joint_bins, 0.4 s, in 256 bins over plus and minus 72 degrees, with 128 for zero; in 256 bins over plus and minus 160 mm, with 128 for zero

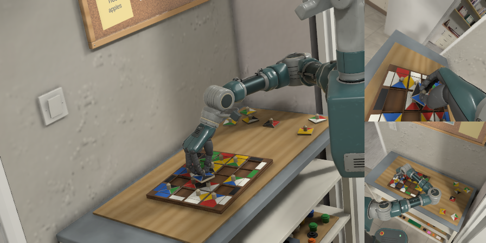R joints 73 63 -76 116 79 -55 4, 500 -137 915, 0 0 -100, 67 74 0, 5, tips 15 36 124, 24 55 125, 6 57 125, -10 42 58, -21 41 52. Torso joints 652. Base. Camera 43 1323 1691, 30 -88 -37, -95 -26 -16

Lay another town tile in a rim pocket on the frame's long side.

121 134 128 134 145 130 93 0 128 128 128 128 128 128 128 128 128 128 128 128 128 128 128 128 128 128 128
